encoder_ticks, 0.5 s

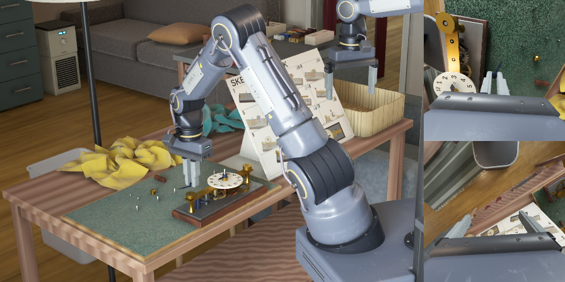R joints -34 26 -5 87 -16 77 35, 443 -42 1048, 0 0 -100, 0 100 0, 110. L joints 5 28 -21 98 -12 48 -72, 453 392 860, -1 0 -100, 82 57 -1, 11. Torso joints 471. Base. Camera -1151 777 1632, 89 -25 -37, -28 -96 -4
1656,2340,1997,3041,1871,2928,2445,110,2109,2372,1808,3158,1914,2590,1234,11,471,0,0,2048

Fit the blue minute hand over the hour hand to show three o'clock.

1656,2341,1997,3040,1871,2928,2445,110,1954,2300,1694,3210,1934,2631,1712,0,471,0,0,2048
